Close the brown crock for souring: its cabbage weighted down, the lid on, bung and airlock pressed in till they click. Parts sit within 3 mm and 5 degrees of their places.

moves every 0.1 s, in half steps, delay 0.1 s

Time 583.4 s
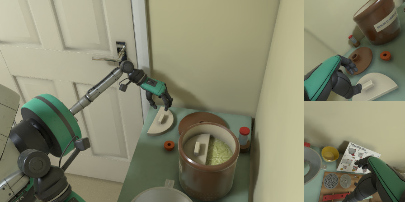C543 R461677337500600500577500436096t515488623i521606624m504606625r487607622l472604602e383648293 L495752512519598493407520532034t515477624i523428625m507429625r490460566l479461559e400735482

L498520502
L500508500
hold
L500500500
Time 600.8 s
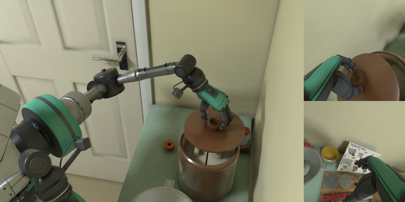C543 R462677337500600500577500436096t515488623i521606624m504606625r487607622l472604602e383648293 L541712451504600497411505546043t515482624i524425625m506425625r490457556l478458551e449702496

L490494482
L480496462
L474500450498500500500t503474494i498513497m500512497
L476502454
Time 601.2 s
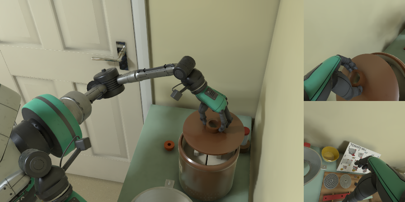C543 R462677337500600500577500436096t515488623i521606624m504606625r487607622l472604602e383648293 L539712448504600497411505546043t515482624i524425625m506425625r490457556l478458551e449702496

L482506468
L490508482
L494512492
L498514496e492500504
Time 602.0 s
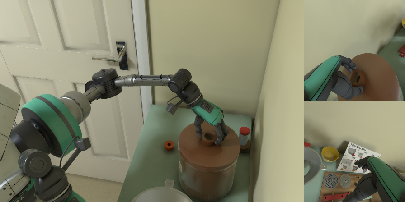C543 R462677337500600500577500436096t515488623i521606624m504606625r487607622l472604602e383648293 L536719441504600497411505546043t516483624i524425625m506425625r490457556l478458551e446703497

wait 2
L498500500t500486498i499507499m500506498
Lt500499500i500500501m500501500
Lt500501500i500499500m500499500
L498498500t500501500i500499500m500498500
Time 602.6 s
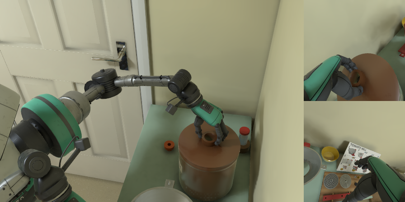C543 R461677337500600500577500436096t515488623i521606624m504606625r487607622l472604602e383648293 L536719441504600496411506546045t516484625i524424626m506424626r490457556l478458551e446703497

Lt500502500i500498500m500498500
L500494500t500502500i500497500m500497500
L500482500t500507500i500492500m500493500r500500503l500501503
L498468502t499505500i500495500r500501504
L492456508r500503504l501502506
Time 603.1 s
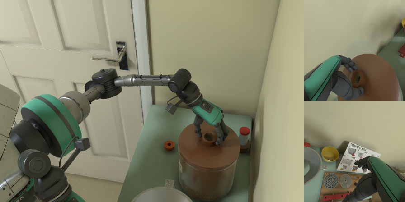C543 R461677337500600500577500436096t515488623i521606624m504606625r487607622l472604602e383648293 L536717441504600496411505546053t516488625i524419626m506420626r490458557l478458551e447703496

L484448518m500499500r500502505l500501504
L468446534r500501505l500500503
L452450552t500499500r500499503l500500502
L438470570r500500502e454530510
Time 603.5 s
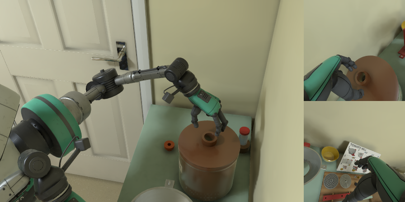C543 R461677337500600500577500436096t515488623i521606624m504606625r487607622l472604602e383648293 L533708444505600496411506546060t515491625i524416626m506416626r490460563l478460557e447703496

L428494582r500500502e436540510
L426522586l501500501e424548506
L428540584502502502500e416554500
L434562576502506502500e412552494
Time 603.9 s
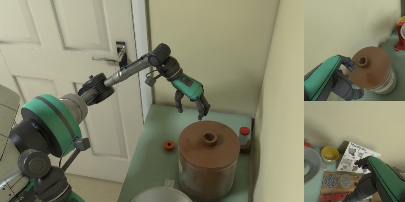C543 R461677337500600500577500436096t515488623i521606624m504606625r487607622l472604602e383648293 L520705459505600496411506546059t515490625i524416626m506416626r490460566l478460558e436711498

L440576566502512502500l500501501
L448590556502516504500
L458596546502518504500
L470606534502518502500
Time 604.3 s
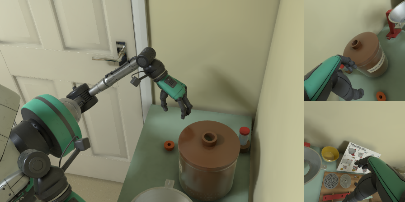C543 R461677337500600500577500436096t515488623i521606624m504606625r487607622l472604602e383648293 L507720473504600497415505552059t515490625i524416626m506416626r490460566l479461560e419721495

L480612522502518502500
L488616510504516502500
L494612502504516502500
L498594498502512500500
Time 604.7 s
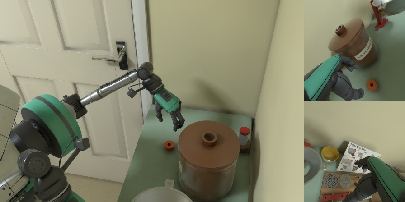C543 R461677337500600500577500436096t515488623i521606624m504606625r487607622l472604602e383648293 L502742478502600498422503562059t515490625i524416626m506416626r490460566l479461560e409728490

L500574498502510500500
L500548498
L498530498
L498512500
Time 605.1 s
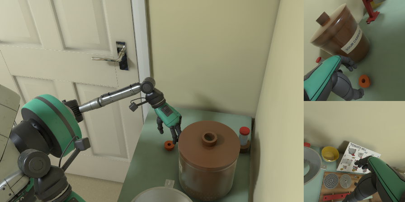C543 R461677337500600500577500436096t515488623i521606624m504606625r487607622l472604602e383648293 L502758477501600499427501568059t515490625i524416626m506416626r490460566l479461560e406731487

L500504500
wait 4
L500500500
hold
hold
hold
L502516500t500495500i499504500m500505500
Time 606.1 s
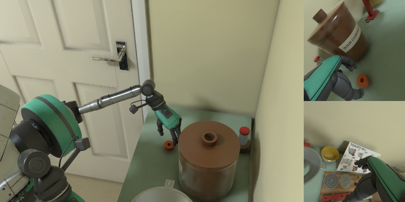C543 R461677337500600500577500436096t515488623i521606624m504606625r487607622l472604602e383648293 L502760477501600499426501568059t515490625i524416626m506416626r490460566l479461560e406732486

L502532500498500500500
L500544500i500504500m500505500
L500542500t500496500i500505500m500506500
L500532500t500496500i500506500
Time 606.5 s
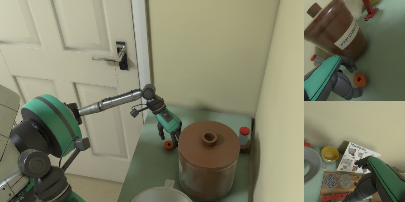C543 R461677337500600500577500436096t515488623i521606624m504606625r487607622l472604602e383648293 L502766477501600498426502568050t515486625i524421626m506421626r490460566l479461560e405733485

L500520500t500496500i500506500m500506500
L500508500t500496500i500507500m500506500
Lt500496500i500507500m500506500
Lt499500500i500507500m500501500
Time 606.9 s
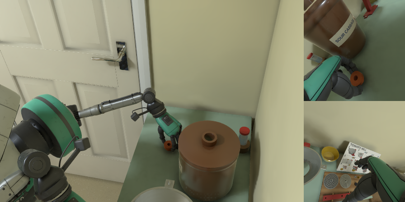C543 R461677337500600500577500436096t515488623i521606624m504606625r487607622l472604602e383648293 L502770477501600498426502568038t515482625i524429626m506429626r490460566l479461560e405734484

Lt500489498i499506498m500504498r500500499l500500499
Lt502477495i499509497m500509497r500500497l501500497
Lt504468491i498513496m500513495
Lt504471491r500500497l501499497
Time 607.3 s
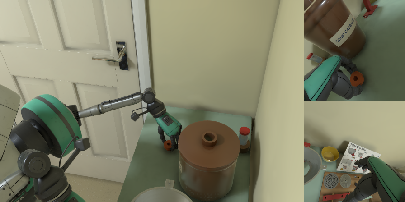C543 R461677337500600500577500436096t515488623i521606624m504606625r487607622l472604602e383648293 L502770477501600498426502568035t515480624i524430626m506430625r490460564l479461558e405734484

Lt503470491i498516496m500515495r500500497l501499497
Lt503471492r500500497
Lr500500497l500500498
hold
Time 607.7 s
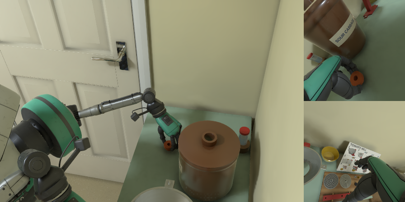C543 R461677337500600500577500436096t515488623i521606624m504606625r487607622l472604602e383648293 L502770477501600498426502568034t515480624i525431626m506430625r490460561l479460554e405734484

L500494500t503470491r500499497l500500498
L500486500
L500468500500498500500
L500450502500494500500t504470491r500499498l500499499
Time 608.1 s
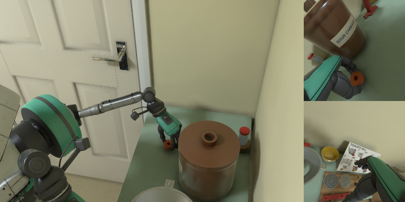C543 R461677337500600500577500436096t515488623i521606624m504606625r487607622l472604602e383648293 L502768477501600498426502568034t515480624i525431626m506430625r490459558l479460552e405734484

L500428504500492500500
L500406504500490500500
L502392504500490500500r499498499l500499499e516470528
L506388500500488500500
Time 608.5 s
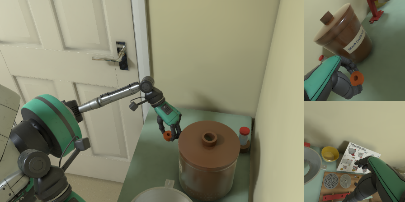C543 R461677337500600500577500436096t515488623i521606624m504606625r487607622l472604602e383648293 L503753478502600499423502563034t516480624i525431626m506431625r490458556l478459551e406732487

L510390494500488500500
L518390486500488500500
L526394474500488502500
L536402462500488502500
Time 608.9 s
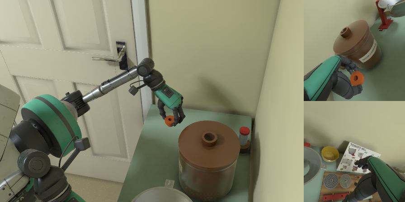C543 R461677337500600500577500436096t515488623i521606624m504606625r487607622l472604602e383648293 L505731476502600499418502556034t516480624i525431626m506431625r490457556l478458551e412725492

L546414450500488500500
L554426440500488500500
L560440430500488500500
L566452424500488500500e580446506
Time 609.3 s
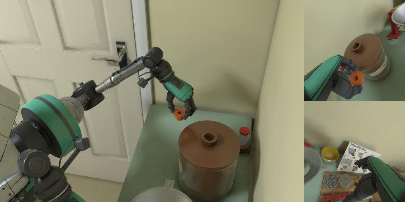C543 R461677337500600500577500436096t515488623i521606624m504606625r487607622l472604602e383648293 L515714466501600499413501549034t516480624i525431626m506431625r490457556l478458551e427717497

L568464420500488498500e576444500
L570476416500488498500e574444494
L562488422498490498500e564452490
L552500436498492500500
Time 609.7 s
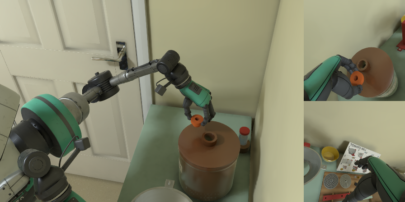C543 R461677337500600500577500436096t515488623i521606624m504606625r487607622l472604602e383648293 L529707450501600500409501542034t516480624i525431626m506431625r490457556l478458551e443706497

L536506456500494500500
L524504472500496498500
L512502484
hold
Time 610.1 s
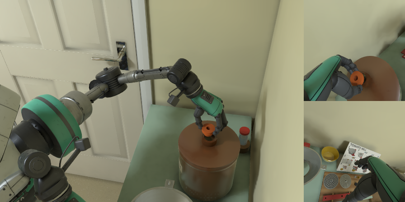C543 R461677337500600500577500436096t515488623i521606624m504606625r487607622l472604602e383648293 L535708442501600500408501538034t516480624i525431626m506431625r490457556l478458551e451700495

L502500500500498500500
hold
L500500500
hold
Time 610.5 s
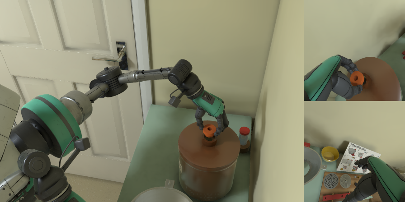C543 R461677337500600500577500436096t515488623i521606624m504606625r487607622l472604602e383648293 L536708441501600500407501538034t516480624i525431626m506431625r490457556l478458551e452699495

L500502498498500504500
L502508498498500508500
L502514498
L500520498
L498520500
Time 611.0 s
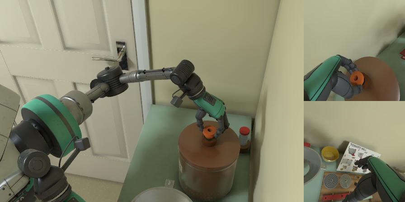C543 R461677337500600500577500436096t515488623i521606624m504606625r487607622l472604602e383648293 L536710441498600499407498538034t516480624i525431626m506431625r490457556l478458551e453699495

L498516502
L500512500
L500512500
L498508500
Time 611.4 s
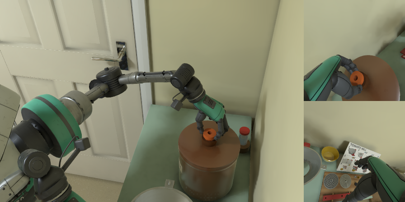C543 R461677337500600500577500436096t515488623i521606624m504606625r487607622l472604602e383648293 L536713441498600499407499538034t516479624i525431626m506430625r490457556l478458551e452700495

hold
hold
hold
Lt502485497i498509498m500507498
Lt500499500i500501500m500501500
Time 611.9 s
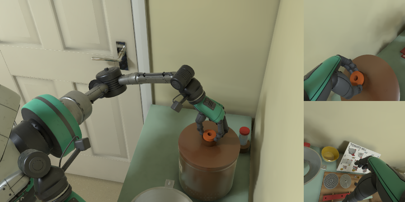C543 R461677337500600500577500436096t515488623i521606624m504606625r487607622l472604602e383648293 L536714441498600499407499538034t516479624i525430626m506430625r490457556l478458551e451700495

Lt500501500i500499500m500499500
Lt500501500i500498500m500499500
Lt500501500i500498500m500498500
Lt500502500i500498500m500498500
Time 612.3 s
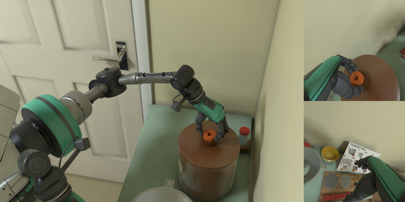C543 R461677337500600500577500436096t515488623i521606624m504606625r487607622l472604602e383648293 L536714441498600499407498538038t516482625i525428626m506428625r490457556l478458551e451700495

Lt500507500i500492500m500491500r500502504l500501503
Lt500505500m500491500r500501504
Lt500502500i499495500m500494500r500502507l501502506
Li499499499m500499500
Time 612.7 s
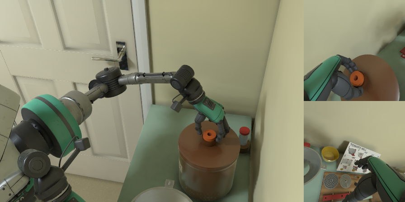C543 R461677337500600500577500436096t515488623i521606624m504606625r487607622l472604602e383648293 L536714441498600499407498538051t515487625i525421626m506421626r490458559l478459553e451700495

L498488500m500501500r500500503l500500503
L494466502r500500502l500500502
L484458506500500498500m500501500r500500502
L468470512
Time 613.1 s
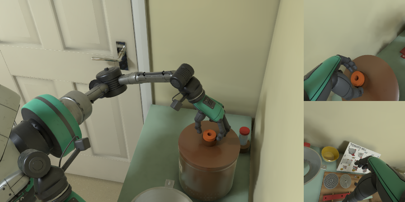C543 R461677337500600500577500436096t515488623i521606624m504606625r487607622l472604602e383648293 L536712441498600499407498538051t515486625i524420625m506420625r490459564l478460558e452700495

L462492516502500498500r500500502l501500501
L466504514502500496500e470516510
L478516508
L490526504
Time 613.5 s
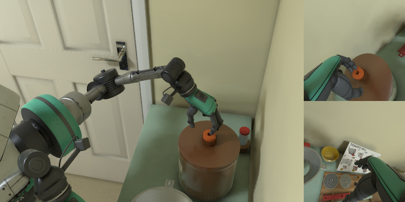C543 R461677337500600500577500436096t515488623i521606624m504606625r487607622l472604602e383648293 L529709443500600500407500538051t515486625i524420625m506420625r490459566l479461559e448703496

L498530502
L500530500
L500536500
L500540500
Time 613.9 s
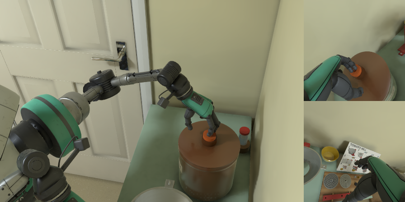C543 R461677337500600500577500436096t515488623i521606624m504606625r487607622l472604602e383648293 L528712444503600499407503537050t515486625i524421625m506421624r490459566l479461559e445705497

L500542500
hold
L502540502i501500502
Lm501499502
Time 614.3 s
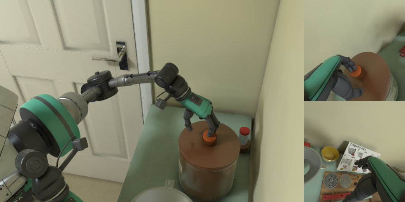C543 R460677337501600500577500436096t515488623i521606624m504606625r487607622l472604602e383648293 L528712444506600498407506537051t515486625i523420624m506421624r490459566l479461559e443706497

Li501500502
L502536500t500502500i501498502m501497503
L502516500m501496502
L502492500i501497501
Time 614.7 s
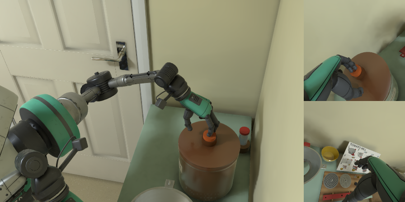C543 R460677337501600500577500436096t515488623i521606624m504606625r487607622l472604602e383648293 L528712444506600497407507537051t515486625i523421626m506421625r490459566l479461559e443706497

L504474502504498512500
L506458504500492508500
L508442512494482504500i500500499m500501499
L514434522490472502500i499501499m499501499
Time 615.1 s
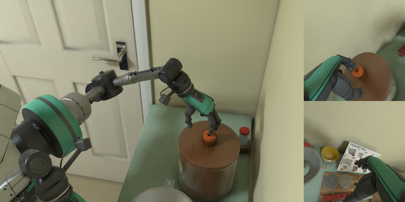C543 R462677337500600500577500436096t515488623i521606624m504606625r487607622l472604602e383648293 L529708444500600499406501535056t515488625i524418627m507417627r490459566l479461559e447704496

L530436540488466502500m499501499e526470494
L546448554488464504500e524472494
L558468562488464502500e520476494
L562488564488462500500e516484494
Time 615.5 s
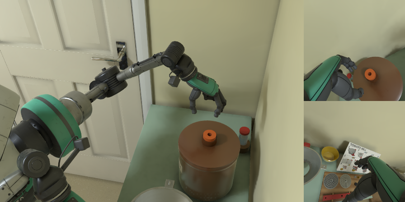C543 R461677337500600500577500436096t515488623i521606624m504606625r487607622l472604602e383648293 L534696451500600491401501514055t515488625i523419626m506418625r490459566l479461559e452699495

L564510564488462498500e510492496
L564528560488462498500e500500500
L564544556488462496500e500502500
L562554550488462496500e500502500
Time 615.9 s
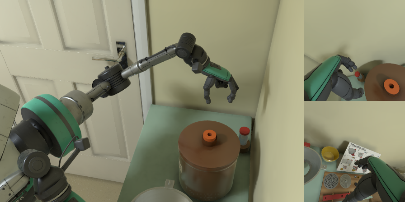C543 R461677337500600500577500436096t515488623i521606624m504606625r487607622l472604602e383648293 L547696463503598482401501488055t515488625i523419626m506418625r490459566l479461559e455696494

L558560546488462494500e496502502
L554564540488460494500
L550570534490460492500
L548576528490462492500
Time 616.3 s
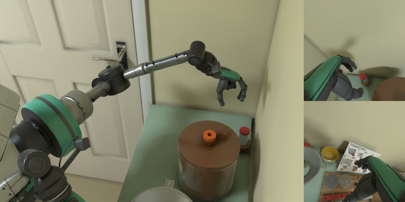C543 R461677337500600500577500436096t515488623i521606624m504606625r487607622l472604602e383648293 L559707473511596476407501463055t515488625i523419626m506418625r490459566l479461559e455696494

L544584518490462492500
L538588510490462492500
L532590502490462490500
L526588496492464490500
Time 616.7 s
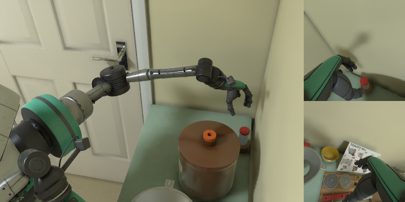C543 R461677337500600500577500436096t515488623i521606624m504606625r487607622l472604602e383648293 L568723477523594474420502439055t515488625i523419626m506418625r490459566l479461559e455697493

L522576494494476492500
L518558496498488496500e512488494
L510536500e510488496
L502520500500498500500
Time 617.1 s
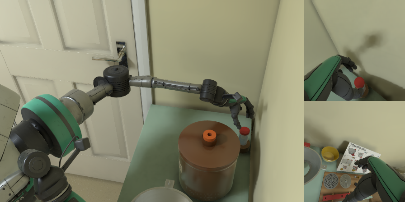C543 R461677337500600500577500436096t515488623i521606624m504606625r487607622l472604602e383648293 L573738477532591475432503426055t515488625i523419626m506418625r490459566l479461559e457697492

L500508500
L500502498
hold
hold
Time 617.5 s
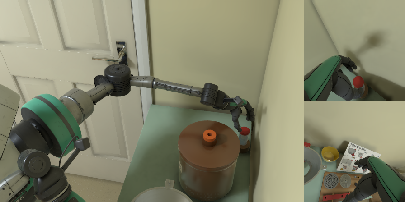C543 R461677337500600500577500436096t515488623i521606624m504606625r487607622l472604602e383648293 L574741477532591475433504426055t515488625i523419626m506418625r490459566l479461559e458696492

hold
L502518502t500495500i500505500m500505500
L504538502
L504552502i500505500m500505500
L504550502t499496500i500505500m500505500
